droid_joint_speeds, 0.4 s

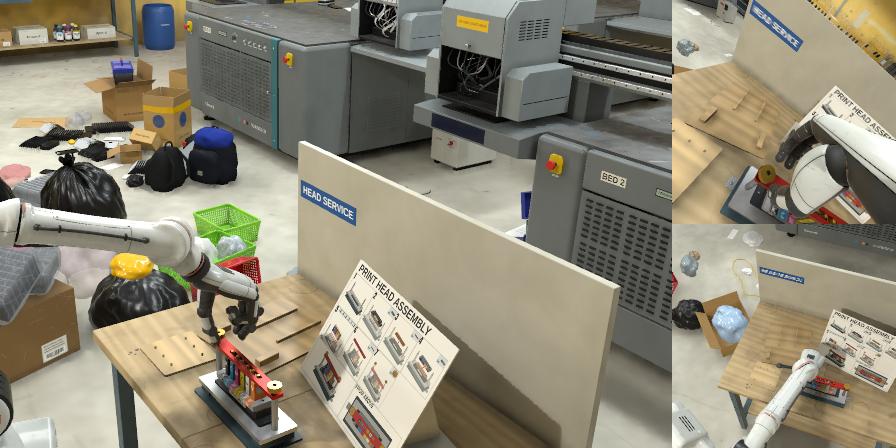R joints -3 -11 117 0 44 -30, 561 77 152, 0 0 -100, 97 26 0, 37, tips 21 37 177, 34 96 178, 9 95 177, -14 57 94, -31 55 84. Torso joints 364. Base. Camera 228 -1427 1055, 33 86 -39, 94 -35 3

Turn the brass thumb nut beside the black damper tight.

[-0.27, -0.04, 0.04, -0.25, -0.04, 0.43, 0.72, 0.000, 0.000, 0.000, 0.001, 0.000, 0.001, 0.000, 0.000, 0.000, 0.000, 0.000, 0.000, 0.000, 0.000, 0.000, 0.000, 0.000, 0.000, 0.000]
